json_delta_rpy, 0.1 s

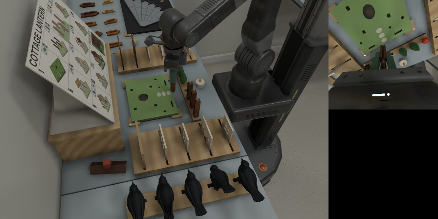R 410 54 112, 0 0 -100, -39 -92 0, 17. Base. Camera 569 724 763, -11 -62 -77, -98 20 -2

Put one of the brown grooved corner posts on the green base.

{"arm": {"position": {"x": 20.3, "y": 4.9, "z": -0.7}, "rotation": {"roll": -0.1, "pitch": 0.2, "yaw": -8.6}, "grip": 0.00}}
